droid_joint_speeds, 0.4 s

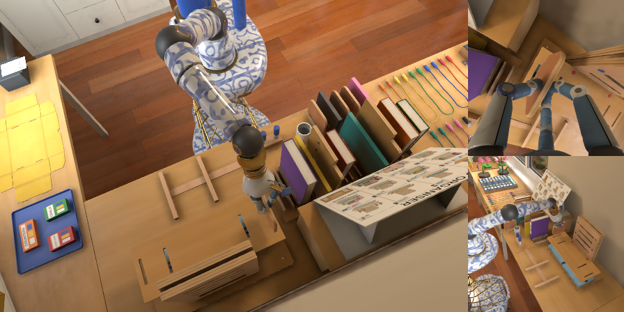R joints 42 53 59 76 126 -54 -72, 702 -100 238, 39 -1 -92, 4 -100 3, 4, tips 0 -14 145, 5 5 143, -7 4 143. Torso joints 520. Base. Camera 929 -209 1129, -42 9 -90, 39 92 -9

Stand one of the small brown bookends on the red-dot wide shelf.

[0.01, 0.00, -0.01, 0.05, -0.02, 0.04, 0.03, 0.95, 0.000, 0.000, 0.000, 0.003, 0.000, 0.003, 0.000, 0.000, 0.003, 0.000, 0.000, 0.000, 0.000]
